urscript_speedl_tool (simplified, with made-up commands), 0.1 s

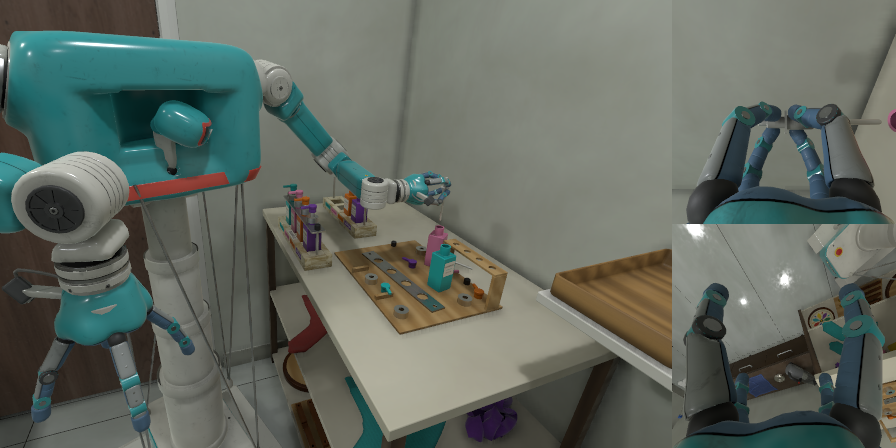R -227 328 308, 0 100 0, 75 0 66, 126, tips 0 -73 123, 72 0 123, 0 72 123, -72 0 123. L 309 289 954, 94 0 35, 25 71 -66, 17, tips 0 15 123, 13 0 122, 0 -15 123, -18 0 123. Base. Camera 542, 2 40 92, 100 -4 0

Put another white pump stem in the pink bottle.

right: speedl(in_tool([0.000, 0.000, 0.000, 0.00, 0.00, 0.00]), a=5)
right: rq_move(0)
right: set_thumb([0.000, 0.000, 0.000])
right: set_index([0.000, 0.000, 0.000])
right: set_middle([0.000, 0.000, 0.000])
right: set_ring([0.000, 0.000, 0.000])
left: speedl(in_tool([-0.009, 0.007, 0.001, 0.04, -0.03, 0.00]), a=5)
left: rq_move(250)
left: set_thumb([0.000, 0.000, 0.000])
left: set_index([0.000, 0.000, 0.000])
left: set_middle([0.000, 0.000, 0.000])
left: set_ring([0.000, 0.000, 0.000])
set_base([0.000, 0.000, 0.00])
